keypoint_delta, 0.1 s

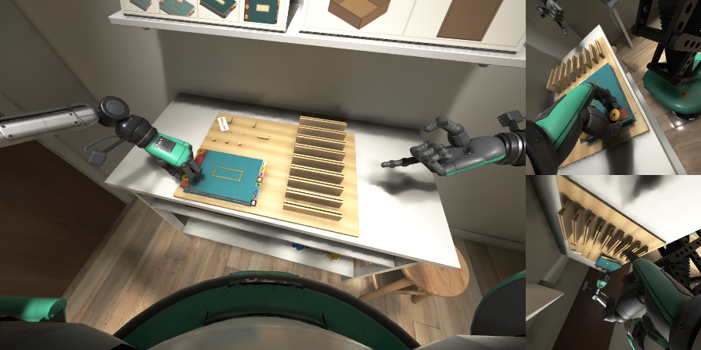R 315 287 291, -90 -27 34, -31 95 -6, 56, tips 17 21 106, 26 143 97, 6 40 64, -10 38 59, -21 38 54. L -227 457 298, -2 100 -2, -98 -1 18, 25, tips 14 -27 124, 24 -65 125, 6 -68 126, -10 -42 57, -22 -41 51. Base. Head 1 52. Camera 525, 0 83 55, 100 0 0

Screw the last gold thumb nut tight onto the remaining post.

R500500500498504500502496500i500499500m500500501r500500500l501500500 L500499499499501481506501523t500500500i500499500m500500500r500500502l500500500 B500500500 E500500
